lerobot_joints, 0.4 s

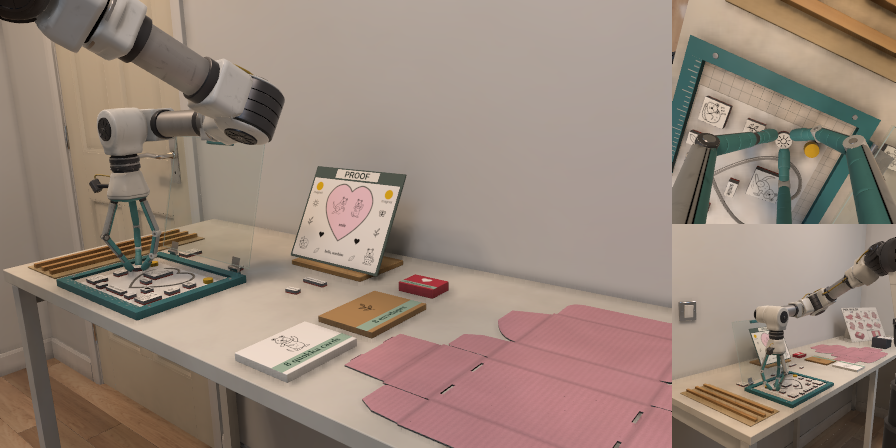R joints 31 54 -47 103 -122 87 -83, 429 -262 22, 0 0 -100, 49 -87 0, 18, tips 0 -15 199, 13 8 199, -13 8 199. Torso joints 498. Base. Camera -887 -423 394, 95 -20 -23, -22 -98 -4
{"j1.pos": 31.0, "j2.pos": 54.1, "j3.pos": -47.1, "j4.pos": 102.5, "j5.pos": -122.1, "j6.pos": 87.2, "j7.pos": -82.6, "grip.pos": 10, "thumb_x.pos": 0.0, "thumb_y.pos": -15.3, "thumb_z.pos": 199.0, "index_x.pos": 12.7, "index_y.pos": 7.7, "index_z.pos": 199.4, "middle_x.pos": -13.2, "middle_y.pos": 7.9, "middle_z.pos": 199.5, "t1.pos": 497.8, "forward.pos": 0.0, "left.pos": 0.0, "turn_left.pos": 0.0}

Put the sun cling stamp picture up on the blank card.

{"j1.pos": 31.2, "j2.pos": 54.2, "j3.pos": -47.0, "j4.pos": 102.7, "j5.pos": -121.9, "j6.pos": 87.5, "j7.pos": -82.6, "grip.pos": 12, "thumb_x.pos": 0.0, "thumb_y.pos": -16.3, "thumb_z.pos": 199.0, "index_x.pos": 14.3, "index_y.pos": 9.0, "index_z.pos": 199.9, "middle_x.pos": -14.3, "middle_y.pos": 8.9, "middle_z.pos": 199.5, "t1.pos": 497.8, "forward.pos": 0.0, "left.pos": -0.2, "turn_left.pos": 0.0}
